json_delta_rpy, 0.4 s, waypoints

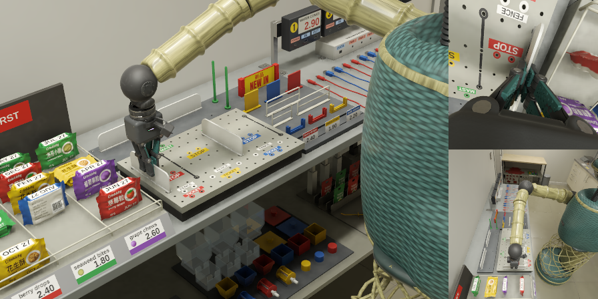R 642 329 41, 0 0 -100, 4 100 0, 3. Camera -571 1155 975, 64 -57 -52, -68 -73 -4

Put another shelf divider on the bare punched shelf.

{"arm": {"position": {"x": 0.3, "y": 0.0, "z": -0.6}, "rotation": {"roll": 0.0, "pitch": -0.1, "yaw": -0.7}, "grip": 0.16}}
